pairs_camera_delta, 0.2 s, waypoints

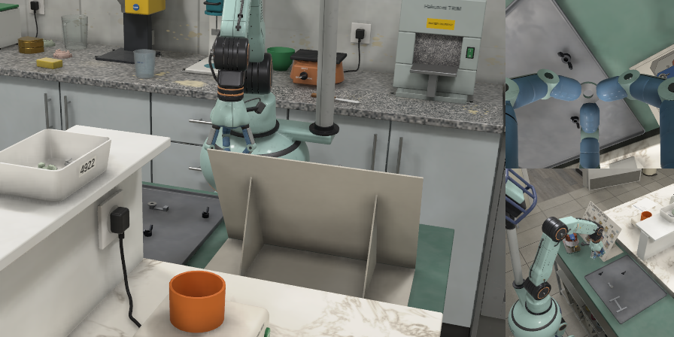R -56 -19 1727, -4 94 34, 16 34 -92, 16, tips 0 -17 132, 13 8 132, -13 8 132. Base. Camera 741, 3 -94 -35

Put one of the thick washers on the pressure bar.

position x=+50 y=-10 z=-18 rotation rx=+0.0 ry=+0.1 rz=-0.4 grip=-15 thumb thumb_x=+0 thumb_y=+2 thumb_z=-2 index index_x=-4 index_y=-2 index_z=-3 middle middle_x=+3 middle_y=-3 middle_z=-3 | base forward=+0 left=+0 turn_left=+0.0
